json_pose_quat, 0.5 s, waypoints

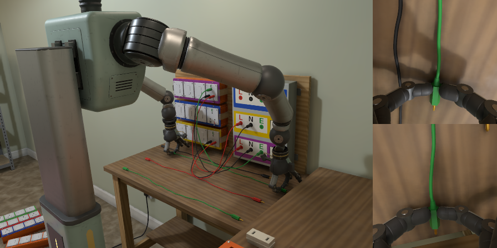R 573 -361 8, 8 0 -100, 99 -11 8, 6, tips 0 -14 129, 23 96 134, 0 10 131, -23 97 134. L 586 275 7, 8 2 -100, -99 -11 -8, 7, tips 0 14 129, 23 -100 132, 0 -10 130, -23 -97 134. Base. Camera -456 -908 626, 67 69 -28, 70 -71 -6
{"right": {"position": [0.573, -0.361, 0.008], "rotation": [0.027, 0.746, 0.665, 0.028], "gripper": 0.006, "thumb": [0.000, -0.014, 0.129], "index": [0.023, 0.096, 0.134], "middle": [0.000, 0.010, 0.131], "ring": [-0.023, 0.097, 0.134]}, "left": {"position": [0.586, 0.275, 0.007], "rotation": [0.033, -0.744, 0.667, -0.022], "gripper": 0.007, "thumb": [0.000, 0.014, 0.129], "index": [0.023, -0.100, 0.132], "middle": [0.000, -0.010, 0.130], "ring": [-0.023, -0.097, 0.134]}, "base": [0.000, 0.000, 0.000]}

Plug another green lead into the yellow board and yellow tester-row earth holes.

{"right": {"position": [0.568, -0.357, 0.056], "rotation": [0.031, 0.698, 0.715, 0.034], "gripper": 0.000, "thumb": [0.000, -0.009, 0.126], "index": [0.023, 0.099, 0.133], "middle": [0.000, 0.001, 0.126], "ring": [-0.023, 0.095, 0.135]}, "left": {"position": [0.578, 0.247, 0.049], "rotation": [0.036, -0.698, 0.714, -0.040], "gripper": 0.000, "thumb": [0.000, 0.008, 0.126], "index": [0.023, -0.099, 0.133], "middle": [0.000, -0.002, 0.125], "ring": [-0.023, -0.099, 0.133]}}
